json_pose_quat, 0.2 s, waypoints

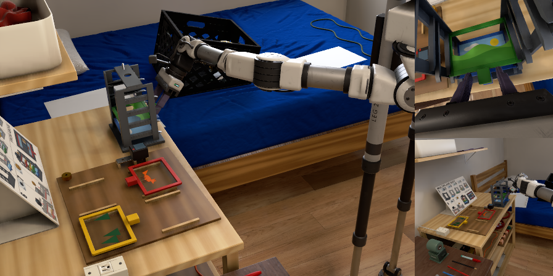R 537 -716 89, 60 -20 -77, -34 -94 -2, 48. Base. Camera 1382 549 878, -55 -65 -52, -74 67 -5
{"arm": {"position": [0.537, -0.716, 0.089], "rotation": [0.047, 0.927, -0.165, 0.334], "gripper": 0.048}, "base": [0.000, 0.000, 0.000]}

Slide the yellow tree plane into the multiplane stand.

{"arm": {"position": [0.537, -0.715, 0.090]}}
